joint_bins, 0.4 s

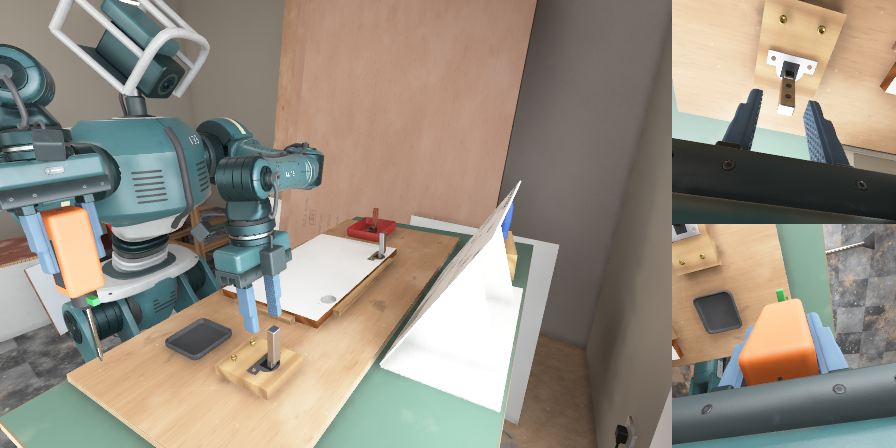R joints 110 76 -76 132 110 -107 60, 312 -290 254, 13 0 -99, 0 -100 0, 42. L joints 88 -10 -82 64 80 -95 73, 470 -129 128, 7 -1 -100, 0 100 -1, 41. Torso joints 357. Base. Camera 805 -474 430, -48 82 -32, 86 51 -1

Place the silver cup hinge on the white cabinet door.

128 128 128 128 128 128 128 75 112 130 118 121 113 145 117 94 128 128 128 128
